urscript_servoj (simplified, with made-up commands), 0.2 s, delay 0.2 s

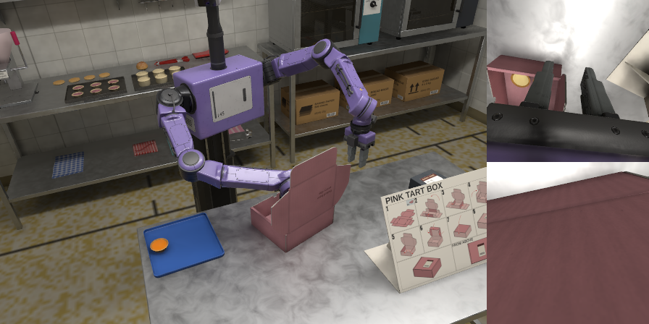R joints 63 18 102 69 -84 -100 80, 564 -79 870, 0 0 -100, 0 -100 0, 77. L joints 119 19 43 66 -23 -86 -37, 623 187 1079, 0 0 -100, 100 0 0, 38. Torso joints 840. Base. Camera 1356 -783 1838, -70 47 -54, 59 81 -7
right: servoj([1.0951, 0.3220, 1.7799, 1.1968, -1.4745, -1.7440, 1.3892])
right: rq_move(46)
left: servoj([2.0711, 0.3337, 0.7466, 1.1482, -0.4063, -1.4957, -0.6396])
left: rq_move(152)
set_torso([0.840])
set_base([0.000, 0.000, 0.0000])

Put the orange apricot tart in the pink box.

right: servoj([1.1965, 0.4001, 1.8303, 1.3588, -1.2997, -1.9453, 1.3619])
left: servoj([2.0729, 0.3341, 0.7465, 1.1506, -0.4065, -1.4955, -0.6383])
set_base([0.000, 0.000, -0.0002])
